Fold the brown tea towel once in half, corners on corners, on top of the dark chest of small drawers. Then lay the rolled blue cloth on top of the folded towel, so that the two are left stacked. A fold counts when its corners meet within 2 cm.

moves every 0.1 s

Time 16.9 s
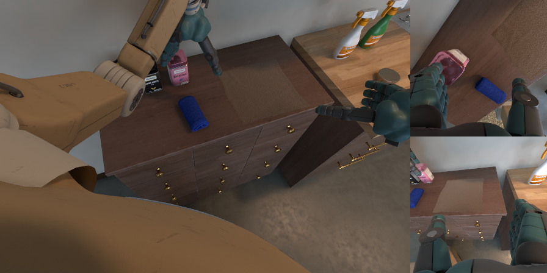C561 R613627353466557575593511534156t500404681i543593684m514593684r486593684l457593684e605608227 L493629400501600500590499456156t500597680i543407683m514407683r486407683l457407683e452591333

R499498499 L499498498t500499500i500501500m500501500r500501500l500501500
R498499499501499498500t500506500i500494500m500494500r500494500l500494500 L500496497504502500500t500494500i500506500m500506500r500506500l500506500
R496501500501497496500t500511500i500489500m500489500r500489500l500489500 L503493495510506499500t500488500i500512500m500512500r500512500l500512500
R493503501502495493500t500511500i500489500m500489500r500489500l500489500 L505490492514509499500t500488500i500512500m500512500r500512500l500512500
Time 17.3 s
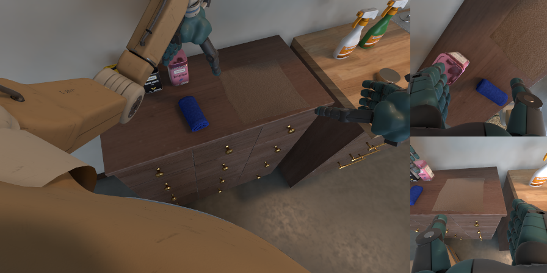C561 R612628353466558574593507537148t500411682i543585684m514585684r486585684l457585684e604609227 L494627399502600509587503451149t500589681i543415684m514415684r486415684l457415684e451594331

R491504502503493490500t500510499i500489500m500489500r500489500l500489500 L507489490516511499500t500489500i500511500m500511500r500511500l500511500
R489506502504491488500t500509499i500489500m500489500r500489500l500489500 L509491489516513499500t500490499i500511500m500511500r500511500l500511500
R487507503504490486500t500510499i500489499m500489499r500489499l500489499 L510492488514513500500t500490499i500511500m500511500r500511500l500511500
R487508504504490485500t500510499i500490499m500490499r500490499l500490499 L512493487512514501500t500490500i500511500m500511500r500511500l500511500
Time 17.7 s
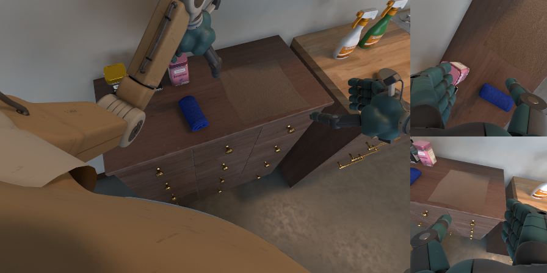C561 R607632355467560573586487549124t500422681i543572684m514572684r486572684l457572684e600611230 L498623395507595531577515438124t500578681i543428684m514428684r486428684l457428684e451604321

R486507505504490486500t500510500i500489500m500489500r500489500l500489500 L514494486511516502500t500489500i500511500m500511500r500511500l500511500
R487507504504489486500t500511500i500488500m500488500r500488500l500488500 L516497484509518502500t500489500i500511500m500511500r500511500l500511500
R487507504504489486500t500511500i500488500m500488500r500488500l500488500 L519499482507520502500t500489500i500511500m500511500r500511500l500511500
R486508504503489486500t500511500i500488500m500488500r500488500l500488500 L520502481505522502500t500489500i500511500m500511500r500511500l500511500
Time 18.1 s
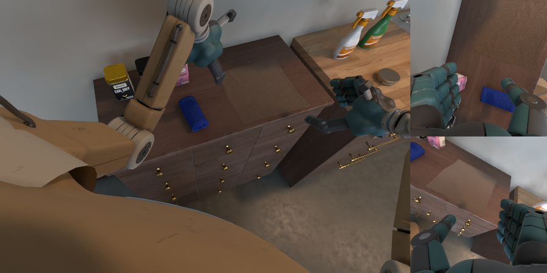C561 R602636357469563571572466561100t500433681i543559683m514559683r486559683l457559683e594613233 L506622389514590541555527421100t500567681i543441684m514441684r486441684l457441684e456611310

R486508504503489486500t500511500i500495500m500495500r500495500l500495500 L520504481503523502500t500489500i500510500m500510500r500510500l500510500
R486508504503488486500t500511500i500495500m500495500r500495500l500495500 L519507482503524501500t500489500i500504500m500504500r500504500l500504500
R486508504503488486500t500503500i500498500m500498500r500498500l500498500 L520508481503525500500t500491500i500504500m500504500r500504500l500504500
R486508503503489486500t500513500i500492500m500492500r500492500l500492500 L520509480503525500500t500493500i500504500m500504500r500504500l500504500
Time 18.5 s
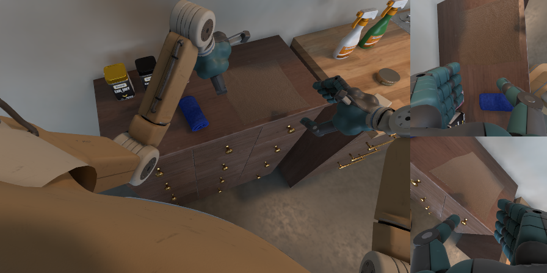C561 R596640360470566569551450570086t500441681i543553684m514553684r486553684l457553684e588614237 L515626381527588538523532408083t500556681i543448684m514448684r486448684l457448684e459615301

R486508503503488486500t500503500i500498500m500498500r500498500l500498500 L520510480503526500500t500499500i500502500m500502500r500502500l500502500
R486508504502488487500t500508500i500497500m500497500r500497500l500497500 L520512480503527499500t500496500i500502500m500502500r500502500l500502500
R486507505502488487500t500500499i500501500m500501500r500501500l500501500 L520514480503527497500t500485498i500506499m500506499r500506499l500506499
R486507504502487487500i500501500m500501500r500501500l500501500 L520515480504527496500t500499500i500500499m500500499r500500499l500500499
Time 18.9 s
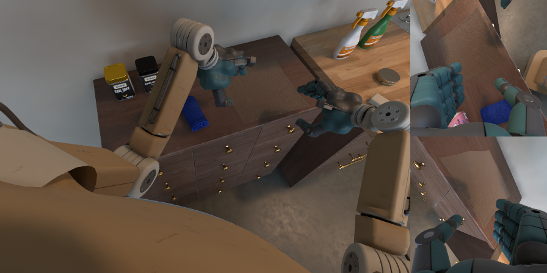C561 R590644362471570566526439575077t500447680i543550684m514550684r486550684l457550684e581615241 L525632372543586528486537408072t500550680i543452683m514452683r486452683l457452683e459617294

R486507504502487487500t500499500 L520516479505527495500i500499500m500499500r500499500l500499500
R487507504502487487500t500499500 L519516478506526493500t500505500
R486507504501487487500 L519517477507525491500
R486508504501487487500 L518517478507523490500
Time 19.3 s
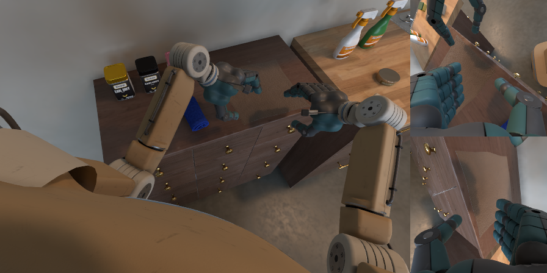C561 R585648364473574562497436576079t500446680i543551684m514551684r486551684l457551684e576615245 L534639363560578517457550424077t500553680i543450684m514450684r486450684l457450684e457620287

R487508504501487488500 L516515480507519490500
R488506503501487489500 L513513483507514491500
R490505503500489490500 L511511485507511491500
R492504502500491493500 L508508488505508492500
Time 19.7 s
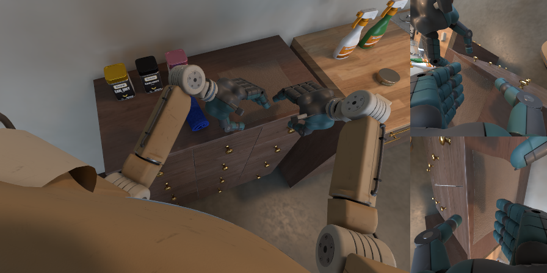C561 R580652366474578557473437573079t500446680i543551684m514551684r486551684l457551684e571614250 L540644357573567511451563440078t500553680i543450684m514450684r486450684l457450684e455622279

R494502501500494495500 L505505491503504495500
R497501500500496497500 L503502495502502497500
R498499499
L500499498
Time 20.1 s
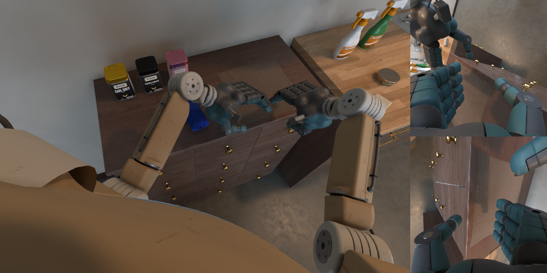C561 R579653367474579556467439572079t500446680i543551684m514551684r486551684l457551684e570613251 L541646355576564511452567443078t500553680i543450684m514450684r486450684l457450684e454622276

hold
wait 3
R500497498 L500497497
R500496497
hold
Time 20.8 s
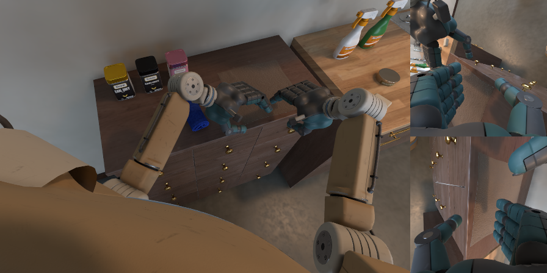C561 R579652366474579556467438572079t500446680i543551684m514551684r486551684l457551684e570614251 L541645355576564511452566443078t500553680i543450684m514450684r486450684l457450684e454622276

hold
hold
R501505502 L502509495500501500500
R502512503 L505520490
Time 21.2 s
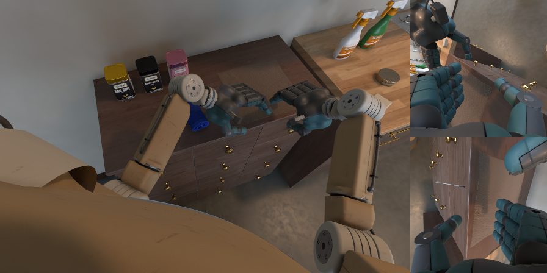C561 R579654367474579556467439572079t500446680i543551684m514551684r486551684l457551684e570613251 L542649353576564510451566443078t500553680i543450684m514450684r486450684l457450684e455622275

R502518503 L505527488500501500500
R502520502 L504527490500501500500
R501520501 L503526492500501500500
R501517500 L501520495
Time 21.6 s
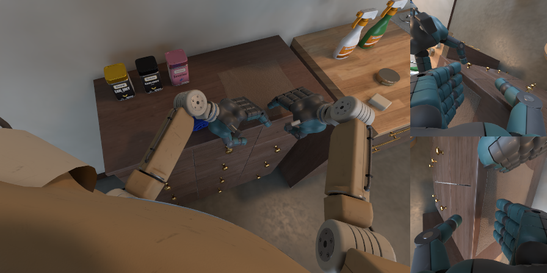C561 R580663368474579556467439572079t500446680i543551684m514551684r486551684l457551684e571613252 L544660350576564509451566444078t500553680i543450684m514450684r486450684l457450684e457623270

R500512500 L500514498
R500508499 L499510498
R499503499 L500504498
R499500498
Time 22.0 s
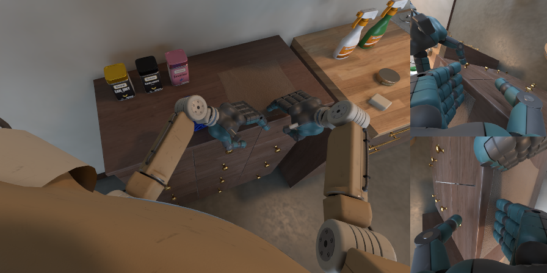C561 R580667369474579556467438572079t500446680i543551684m514551684r486551684l457551684e571613252 L544664350576564509451566444078t500553680i543450684m514450684r486450684l457450684e457623269

hold
hold
R500501499 L499501499
R500503499 L499503499
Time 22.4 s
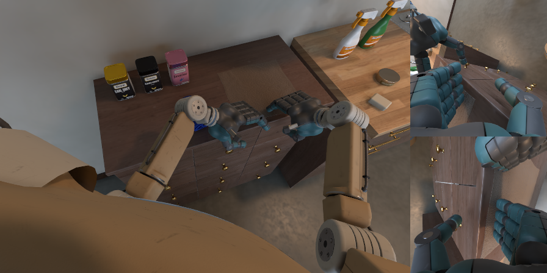C561 R580668369474579556467438572079t500446680i543551684m514551684r486551684l457551684e571613252 L544665350576564509451567444078t500553680i543449684m514449684r486449684l457449684e457623269

L499503499
hold
hold
hold
L500493499
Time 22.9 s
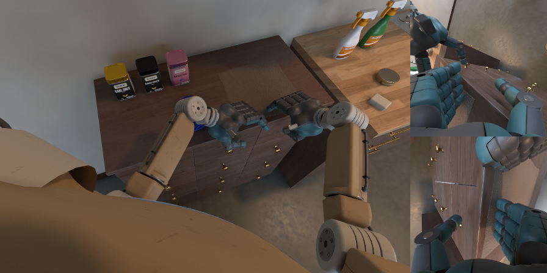C560 R580668369474578556467438571079t500446680i543551684m514551684r486551684l457551684e571613253 L544665350576564510451567445078t500553680i543449684m514449684r486449684l457449684e457623270

R500501498 L499486500
R502500492 L498487505
R504500484 L497494509
R506500479 L497497506
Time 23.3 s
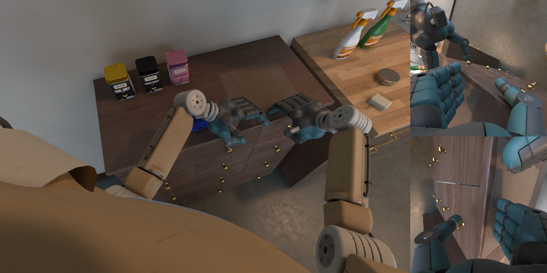C561 R581668365474578556467438571080t500446680i543552684m514552684r486552684l457552684e571614249 L543661353576564509451566444078t500553680i543449684m514449684r486449684l457449684e456623272

R507500478 L499498501
R507500478
R506499481500499500500
R503495489
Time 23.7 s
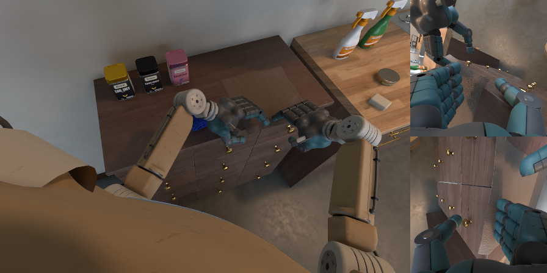C561 R584668357474578556467438571080t500446680i543552684m514552684r486552684l457552684e571617242 L543661353576564509451566444078t500553680i543449684m514449684r486449684l457449684e455623273

R503489497
R513486507499501500500
R525487515499502500500
R532492526500505500500
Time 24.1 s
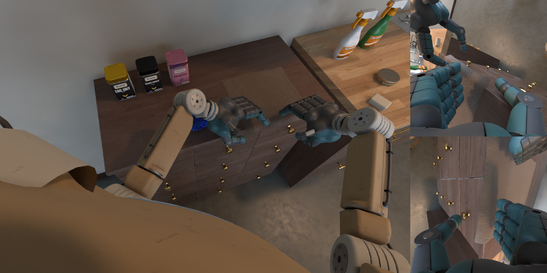C561 R592663362475579556469438572080t500446680i543552684m514552684r486552684l457552684e577615245 L543661353576564509451566444078t500553680i543449684m514449684r486449684l457449684e456623273

R534498532500508500500
R531501528500507499500
R525503519500504499500
R514502508
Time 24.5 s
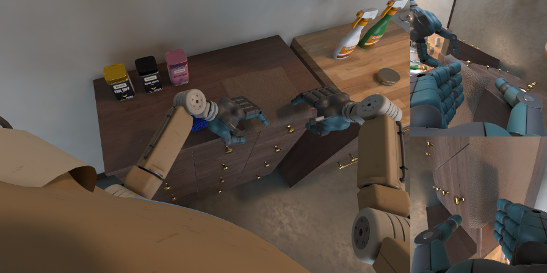C561 R604665373479579558475439575080t500446680i543552684m514552684r486552684l457552684e586607256 L543661353576564509451566444078t500553680i543449684m514449684r486449684l457449684e455623272

R503499501501501499500
hold
hold
hold
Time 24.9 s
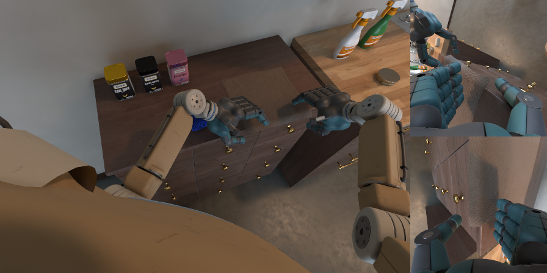C561 R604665373481579558475438575080t500446680i543552684m514552684r486552684l457552684e587606257 L543661353576564509451566444078t500553680i543449684m514449684r486449684l457449684e455623272

R499499499
R499499499 L499499500
R498499499
R498499499 L499498500
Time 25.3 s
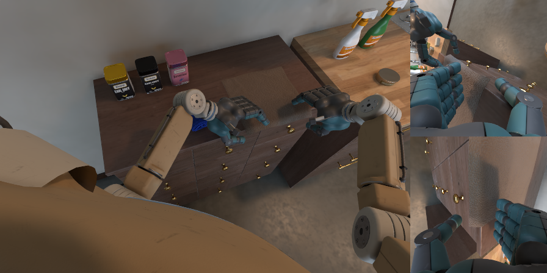C561 R604665373481579558475438575080t500446680i543552684m514552684r486552684l457552684e587606257 L542661353576564509451566444078t500553680i543449684m514449684r486449684l457449684e455623273

hold
hold
hold
R495498508t500505500i500495500m500495500r500495500l500495500 L504501501t500495500i500505500m500505500r500505500l500505500
R492498516 L510504503
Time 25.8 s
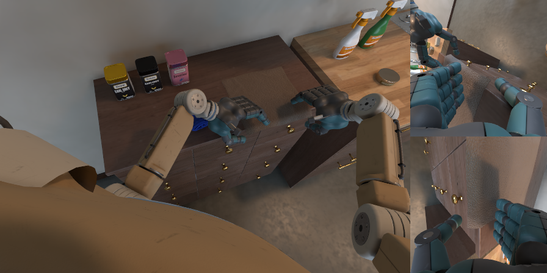C560 R603665376480579558475438575076t500447680i543550684m514550684r486550684l457550684e586606258 L544662354576564509451566443075t500552680i543451684m514451684r486451684l457451684e455623273

R492497517t500505500i500495500m500495500r500495500l500495500 L515504504t500495500i500505500m500505500r500505500l500505500
R495497512t500505500i500495500m500495500r500495500l500495500 L516501504t500495500i500505500m500505500r500505500l500505500
R497496505t500505500i500495500m500495500r500495500l500495500 L514498504t500495500i500505500m500505500r500505500l500505500
R499496499t500505500i500495500m500495500r500495500l500495500 L509497503t500495500i500505500m500505500r500505500l500505500
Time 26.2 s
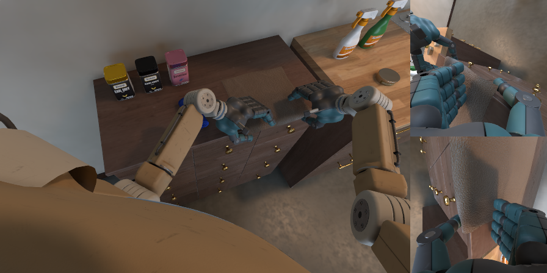C561 R601665380480579558475439575066t500452680i543544684m514544684r486544684l457544684e586602263 L550663355576565509451566443065t500548680i543457684m514457684r486457684l457457684e461622275

R500495496t500505500i500495500m500495500r500495500l500495500 L503496502t500495500i500505500m500505500r500505500l500505500
R500495495t500505500i500495500m500495500r500495500l500495500 L499496500t500495500i500505500m500505500r500505500l500505500
R500496495t500505500i500495500m500495500r500495500l500495500 L497496499t500495500i500506500m500506500r500506500l500506500
R500497495t500505500i500495500m500495500r500495500l500495500 L497496499t500495500i500506500m500506500r500506500l500506500
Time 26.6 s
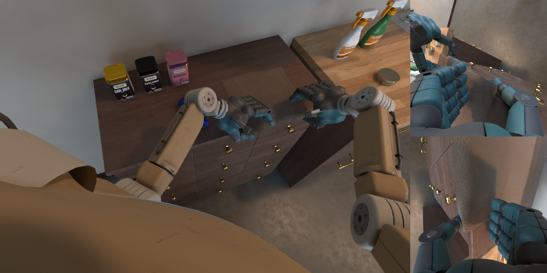C561 R602664379481579558475438575056t500456680i543539684m514539684r486539684l457539684e586603262 L550662355576564509451566443055t500544680i543463684m514463684r486463684l457463684e461622276

R500497496t500505500i500494500m500494500r500494500l500494500 L496496499t500495500i500506500m500506500r500506500l500506500
R500496496t500505500i500494500m500494500r500494500l500494500 L497496498t500495500i500506500m500506500r500506500l500506500
R500495497t500505500i500494500m500494500r500494500l500494500 L497496498501502500500t500495500i500506500m500506500r500506500l500506500
R499496497t500505500i500494500m500494500r500494500l500494500 L497496497t500495500i500506500m500506500r500506500l500506500
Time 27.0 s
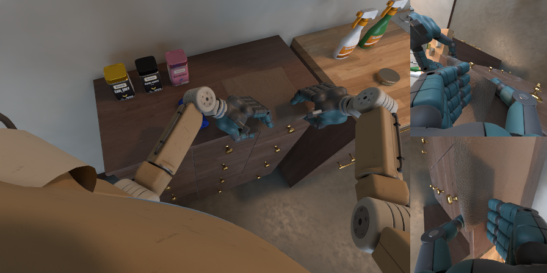C561 R602663378481579558475438575045t500461681i543532684m514532684r486532684l457532684e586604261 L549661355576564509450567444044t500539680i543470684m514470684r486470684l457470684e460622275

R499496496t500505500i500494500m500494500r500494500l500494500 L497497497501502500500t500495500i500506500m500506500r500506500l500506500
R499496496t500500499i500494500m500494500r500494500l500494500 L498497497501503500500t500495500i500506500m500506500r500506500l500506500
R500496497t500499500i500494500m500494500r500494500l500494500 L498497497501503500500t500495500i500506500m500506500r500506500l500506500
R500497497i500494500m500494500r500494500l500494500 L498497497501503500500t500495500i500506500m500506500r500506500l500506500
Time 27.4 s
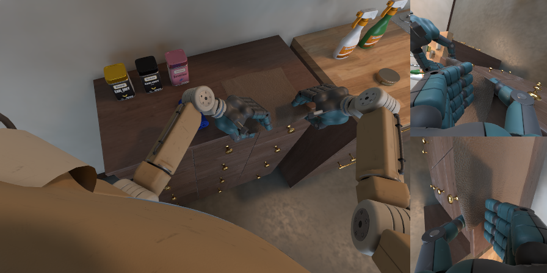C561 R603662377481579558474438575037t500463680i543526684m514526684r486526684l457526684e586605260 L549660354576564508449567447034t500535680i543476684m514476684r486476684l457476684e460622275

R500496496i500494500m500494500r500494500l500494500 L498497497501503500500t500495500i500506500m500506500r500506500l500506500
R500496496i500494500m500494500r500494500l500494500 L498497497501504500500t500495500i500506500m500506500r500506500l500506500
R500496497i500495500m500495500r500495500l500495500 L498497497501504500500t500495500i500506500m500506500r500506500l500506500
R499496497i500495500m500495500r500495500l500495500 L498498498501503500500t500495500i500506500m500506500r500506500l500506500
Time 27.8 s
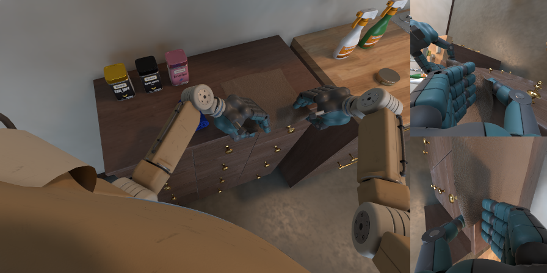C561 R603661376481579558475438575030t500462680i543518684m514518684r486518684l457518684e586605259 L548659353577564505446569451022t500530680i543483684m514483684r486483684l457483684e459622276

R499496496i500495500m500495500r500495500l500495500 L497498498501502500500t500495500i500506500m500506500r500506500l500506500
R500496496i500495500m500495500r500495500l500495500 L496497498501502501500t500495500i500507499m500507499r500507499l500502499
R500496497i500495500m500495500r500495500l500495500 L496497499t500495500i500507499m500507499r500507499
R499496497i500495500m500495500r500495500l500495500 L497497500500501500500t500495500i500507499m500507499r500507499
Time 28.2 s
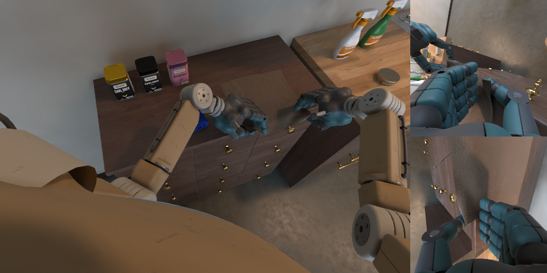C561 R603660375481579558475438575024t500462680i543512684m514512684r486512684l457512684e586606258 L547659353576564504444569453012t500526681i543488684m514488684r486488684l457488684e458622276

R499497497i500495500m500495500r500495500l500495500 L497497500t500495500
R500497497i500494500m500494500r500494500l500494500 L497497499t500494500i500505500m500505500r500505500
R500496496i500494500m500494500r500494500l500494500 L497497499t500494500i500505500m500505500r500505500
Rt500501500i500498500m500498500r500498500l500498500 L497497499t500494500
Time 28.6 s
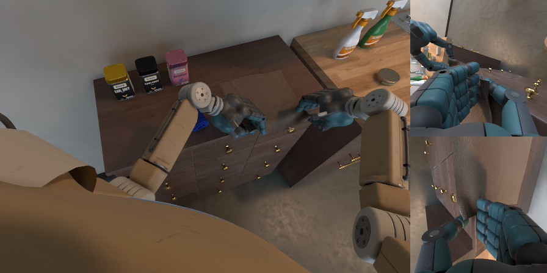C561 R604660374481579558475438575019t500462680i543507684m514507684r486507684l457507684e587606257 L547658353576564504444569453004t500521681i543491684m514491684r486491684l457491683e458622277

R499497498t500513497i500496498m500496498r500496498l500496498 Lt500494500i500505500m500505500r500505500
Rt500503500i500498500m500498500r500498500l500498500 Lt500494500i500505500m500505500r500505500
Rt500505500i500498500m500498500r500498500l500498500 Lt500494500
Rt500503501 Lt500494500
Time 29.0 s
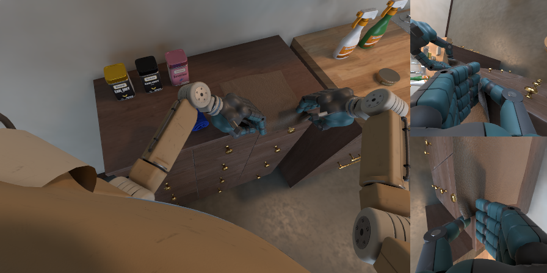C561 R604659373481579558475438575010t500467680i543504683m514504683r486504683l457504683e587606256 L546658353577564504444569454000t500515681i543493684m514493684r486493684l457493684e457622277

Lt500494500
Rt500504500 Lt500494500
Rt500505500 Lt500493497i500504499m500504499r500504499l500504499
Rt500505500 Lt500482490i500509496m500509496r500509496l500509496
Rt500505500 Lt500472484i500514494m500515494r500515494l500514494
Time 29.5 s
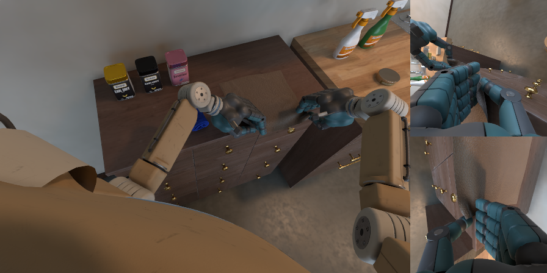C561 R604659373481579558475439575005t500473680i543504683m514504683r486504683l457504683e587606256 L546658353577564504444569454000t500512681i543493684m514493684r486493684l457493684e457622277

Rt500505500 Lt500469482i500515493m500515493r500515493l500515493
R499497498t500505500
Rt500505500 L499499498
Rt500505500
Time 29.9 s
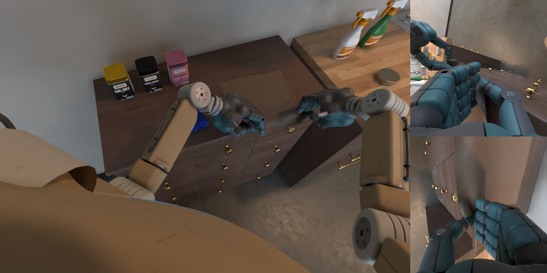C561 R604659373481579558475439575000t500478680i543504683m514504683r486504683l457504683e587607256 L546658352577564504444569454000t500512680i543494684m514494684r486494684l457494683e457622276

Rt500505500
Rt500505500
Rt500505500
Rt500505500
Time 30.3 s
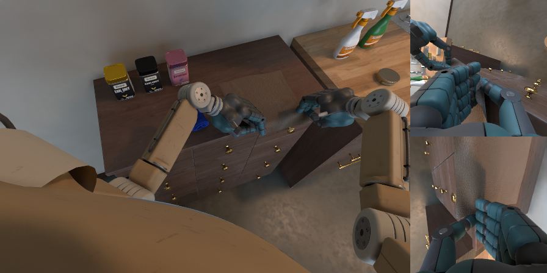C561 R604659373481579558475438575000t500482680i543504683m514504683r486504683l457504683e587606256 L546658352577564504444569454000t500512680i543494684m514494684r486494684l457494683e457622276

Rt500505500
Rt500505500
Rt500505500
Rt500505500
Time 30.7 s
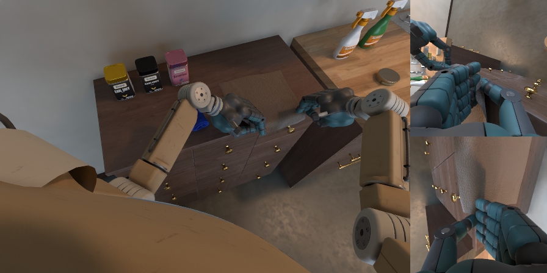C561 R604659373481579558475438575000t500486681i543504684m514504684r486504684l457504684e587606256 L546658352577564504444569454000t500512680i543494683m514494684r486494684l457494683e457622276

Rt500502499i500503500m500503500r500503500l500503500
Rt500503498
Rt500504498i500501499m500501499r500501499l500501499
Rt500513494i500496497m500496497r500496497l500496497
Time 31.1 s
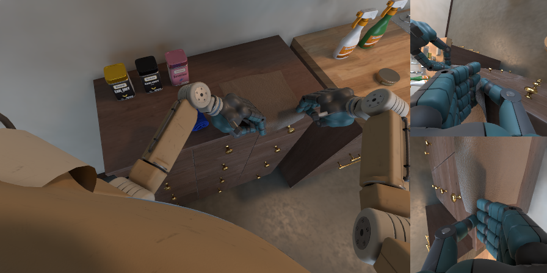C561 R604659373481579558475438575000t500487680i543506683m514506683r486506683l457506683e587606256 L546658352577564504444569454000t500512680i543494683m514494684r486494684l457494683e457622276

Rt500521490i500492496m500492496r500492496l500492496
Rt500515493i500494498m500494498r500494498l500494498
Rt500508496i500494499m500494499r500494499l500494499
Rt500502499i500496500m500496500r500496500l500496500
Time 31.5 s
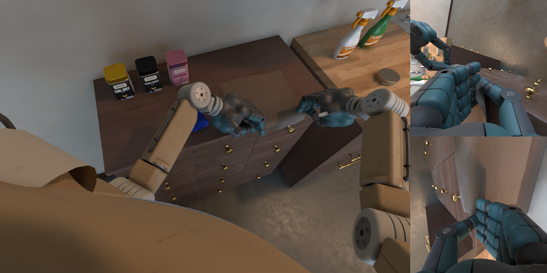C561 R604659373481579558475439575000t500490679i543505683m514505683r486505683l457505683e587607256 L546658352577564504444569454000t500512680i543494683m514494684r486494684l457494683e457622276

Rt500498500i500501500m500502500r500502500l500501500
Rt500499500i500502500m500503500r500503500l500502500
hold
Rt500501500
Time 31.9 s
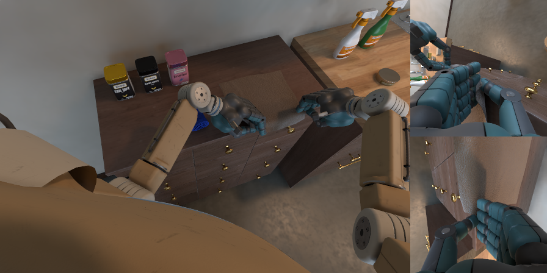C561 R604659373481579558475438575000t500488680i543507683m514507683r486507683l457507683e587606256 L546658352577564504444569454000t500512680i543494683m514494684r486494684l457494683e457622276

hold
hold
hold
Rt500502500m500499500r500499500
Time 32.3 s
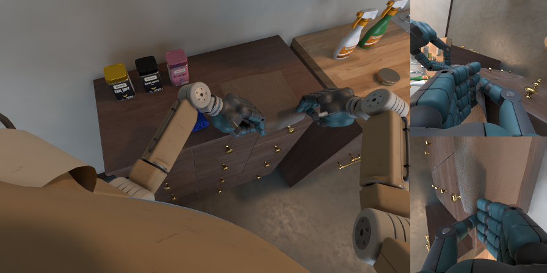C561 R604659373481579558475438575000t500488680i543507683m514507683r486507683l457507683e587606256 L546658352577564504444569454000t500512680i543494683m514494684r486494684l457494683e457622276

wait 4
Rt500501500
hold
hold
hold
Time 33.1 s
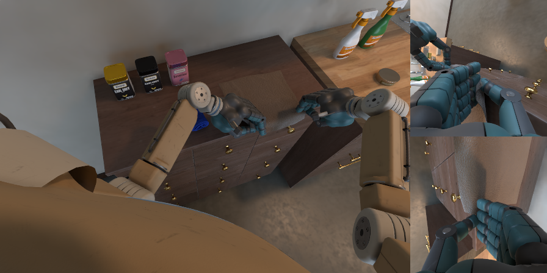C561 R604659373481579558475438575000t500488680i543507684m514507684r486507684l457507684e587606256 L546658352577564504444569454000t500512680i543494683m514494684r486494684l457494683e457622276

hold
hold
hold
hold
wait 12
